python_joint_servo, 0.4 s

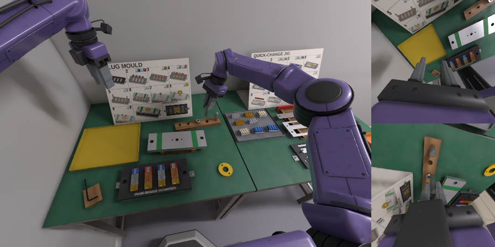R joints 111 26 55 57 105 96 -121, 628 -202 132, -9 23 -97, -93 -37 0, 15. L joints 126 21 66 55 -13 -126 -146, 599 179 322, 0 0 -100, -65 -76 0, 38. Torso joints 682. Base. Camera 128 -14 596, 66 -11 -74, -17 -99 0
right.servo_j([1.930, 0.454, 0.958, 0.987, 1.837, 1.680, -2.115])
right.gripper.move(0.015)
left.servo_j([2.191, 0.365, 1.152, 0.968, -0.231, -2.193, -2.543])
left.gripper.move(0.038)
torso.move(0.682)
base.move(0.000, 0.000, 0.000)

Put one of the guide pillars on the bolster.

right.servo_j([2.045, 0.452, 1.016, 1.388, 1.869, 1.502, -1.692])
right.gripper.move(0.000)
left.servo_j([2.190, 0.366, 1.152, 0.967, -0.233, -2.192, -2.545])
